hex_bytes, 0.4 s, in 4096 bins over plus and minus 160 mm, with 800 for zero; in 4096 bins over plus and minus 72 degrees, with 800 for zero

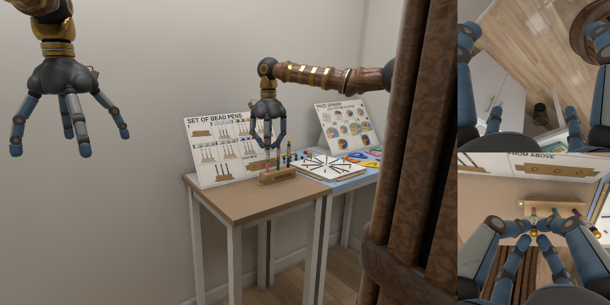R 148 261 988, 1 100 0, 98 -1 -22, 20, tips 0 -20 179, 20 0 179, 0 20 179, -20 0 179. L -359 135 587, 0 100 0, 79 0 62, 195, tips 0 110 179, 110 0 179, 0 -110 179, -110 0 179. Base. Camera 1225, -1 28 96, 100 2 0

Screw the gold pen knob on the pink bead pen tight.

7FD8057FC80A809325E5C800800800800800800800800800800800800800800800800800800000800800800800800800800800800800800800800800800
